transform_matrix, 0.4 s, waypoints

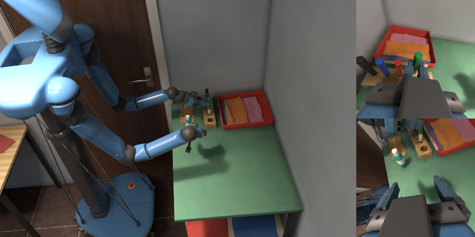R 581 -9 928, 14 70 -71, 98 -19 0, 94. L 670 230 910, 90 -6 -43, -7 -100 0, 17. Base. Camera 582 -1229 2217, -5 72 -69, 99 -4 -11
right matrix: 0.135 0.982 0.135 0.581 0.693 -0.191 0.695 -0.009 0.708 0.000 -0.706 0.928; gripper: 0.094
left matrix: 0.425 -0.071 0.902 0.670 -0.031 -0.997 -0.064 0.230 0.905 -0.001 -0.426 0.910; gripper: 0.017
base: 0.000 0.000 0.000

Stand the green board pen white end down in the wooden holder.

left matrix: 0.425 -0.071 0.902 0.670 -0.031 -0.997 -0.064 0.230 0.905 -0.001 -0.426 0.905; gripper: 0.012
